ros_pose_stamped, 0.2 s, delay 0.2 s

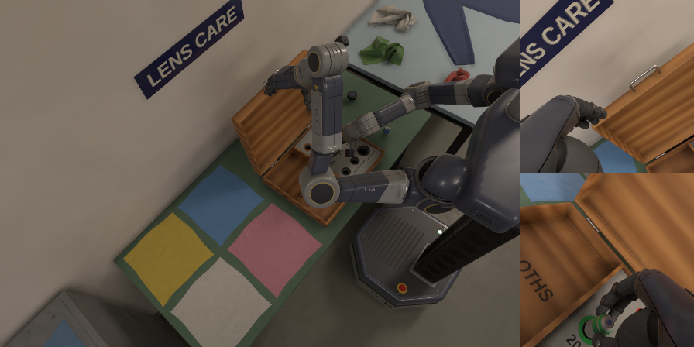R 461 116 72, -1 3 -100, 94 35 0, 17, tips 15 30 124, 24 62 125, 6 62 125, -10 43 56, -22 42 51. L 519 245 486, 0 0 -100, -100 0 0, 96, tips 15 12 123, 21 -106 124, 4 -106 125, -13 -107 122, -28 -104 102. Base. Camera 104 732 1224, 39 -29 -87, -75 -66 -11
right_pose: {position: {x: 0.4609, y: 0.1161, z: 0.0719}, orientation: {x: -0.571, y: -0.821, z: -0.011, w: 0.012}}
right_gripper: {position: 0.0169}
right_thumb: {thumb_x: 0.0146, thumb_y: 0.0300, thumb_z: 0.1242}
right_index: {index_x: 0.0240, index_y: 0.0620, index_z: 0.1252}
right_middle: {middle_x: 0.0063, middle_y: 0.0618, middle_z: 0.1247}
right_ring: {ring_x: -0.0102, ring_y: 0.0433, ring_z: 0.0558}
right_little: {little_x: -0.0219, little_y: 0.0420, little_z: 0.0510}
left_pose: {position: {x: 0.5188, y: 0.2448, z: 0.4859}, orientation: {x: 0.707, y: -0.707, z: 0.000, w: 0.002}}
left_gripper: {position: 0.0960}
left_thumb: {thumb_x: 0.0151, thumb_y: 0.0120, thumb_z: 0.1231}
left_index: {index_x: 0.0211, index_y: -0.1057, index_z: 0.1242}
left_middle: {middle_x: 0.0040, middle_y: -0.1062, middle_z: 0.1253}
left_ring: {ring_x: -0.0125, ring_y: -0.1069, ring_z: 0.1215}
left_little: {little_x: -0.0281, little_y: -0.1044, little_z: 0.1022}
base: {forward: 0.0000, left: 0.0000, turn_left: 0.000}

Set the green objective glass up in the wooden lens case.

right_pose: {position: {x: 0.4608, y: 0.1165, z: 0.0646}, orientation: {x: -0.571, y: -0.820, z: -0.011, w: 0.012}}
right_gripper: {position: 0.0023}
right_thumb: {thumb_x: 0.0163, thumb_y: 0.0406, thumb_z: 0.1212}
right_index: {index_x: 0.0227, index_y: 0.0554, index_z: 0.1234}
right_middle: {middle_x: 0.0060, middle_y: 0.0571, middle_z: 0.1233}
right_ring: {ring_x: -0.0102, ring_y: 0.0430, ring_z: 0.0557}
right_little: {little_x: -0.0215, little_y: 0.0418, little_z: 0.0512}
left_pose: {position: {x: 0.5188, y: 0.2448, z: 0.4859}, orientation: {x: 0.707, y: -0.707, z: 0.000, w: 0.001}}
